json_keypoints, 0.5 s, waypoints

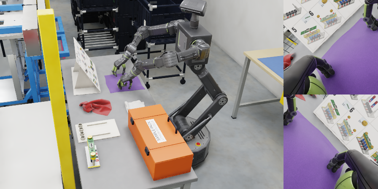R 562 -97 16, 3 1 -100, 97 22 4, 46, tips 14 17 124, 24 77 125, 6 77 125, -10 40 66, -22 39 59. L 557 104 16, 3 -2 -100, -98 20 -3, 46, tips 15 -16 125, 24 -77 126, 7 -77 126, -10 -40 66, -22 -39 59. Base. Camera 965 2027 1257, -22 -80 -55, -97 25 3
{"right": {"points": [557.6, -98.0, 135.9, 529.8, -104.1, 14.7, 593.8, -89.5, 17.1], "thumb": [14.5, 16.6, 124.3], "index": [24.0, 77.1, 125.3], "middle": [6.4, 77.3, 125.5], "ring": [-9.9, 40.1, 65.7], "little": [-21.7, 39.5, 59.1]}, "left": {"points": [553.9, 106.3, 135.9, 524.9, 110.7, 15.0, 589.6, 97.2, 17.0], "thumb": [14.7, -16.1, 124.5], "index": [23.5, -77.1, 125.8], "middle": [6.5, -77.3, 125.6], "ring": [-9.8, -40.4, 65.9], "little": [-21.7, -39.5, 59.5]}, "base": [0.0, 0.0, 0.000]}

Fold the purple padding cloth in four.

{"right": {"points": [557.7, -97.9, 132.6, 533.9, -103.2, 11.6, 590.1, -90.3, 13.8], "thumb": [15.6, 22.2, 124.2], "index": [23.8, 73.1, 125.3], "middle": [6.4, 73.3, 125.3], "ring": [-9.9, 41.1, 65.6], "little": [-21.3, 39.7, 58.7]}, "left": {"points": [554.0, 106.8, 132.7, 528.4, 110.5, 11.8, 586.0, 98.5, 13.6], "thumb": [15.5, -23.0, 123.5], "index": [23.5, -73.0, 124.8], "middle": [6.5, -73.7, 124.5], "ring": [-9.8, -40.4, 66.0], "little": [-21.5, -39.5, 59.6]}, "base": [0.1, 0.2, 0.000]}
